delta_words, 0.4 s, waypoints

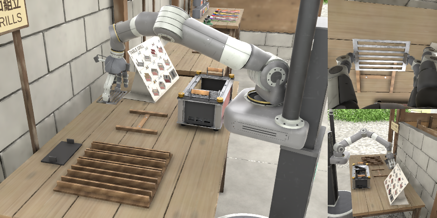R -234 588 1493, -17 98 7, 24 -3 97, 137, tips 0 -83 177, 30 108 171, 0 77 179, -30 102 173. Base. Camera 724, 0 41 91, 100 -1 0

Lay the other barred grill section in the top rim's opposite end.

R right 108 up 35 away 30 ccw 10 tipright 1 close 15t500535504i500500500m500447499r500492503 B500500500
